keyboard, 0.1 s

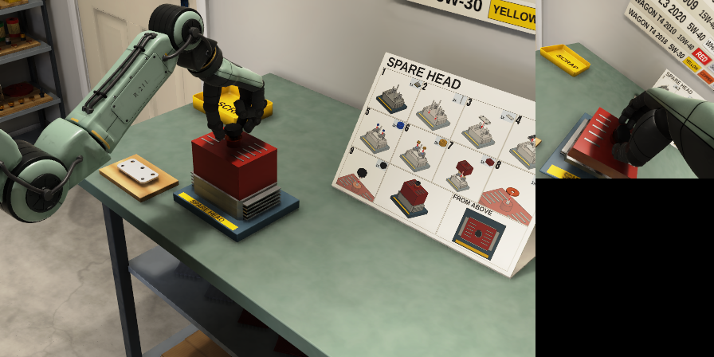R -69 601 1153, -1 100 1, 76 0 65, 40, tips 19 27 149, 31 86 149, 8 86 150, -14 48 79. Base. Camera 785, 0 53 85, 100 0 0

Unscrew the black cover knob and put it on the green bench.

> e8
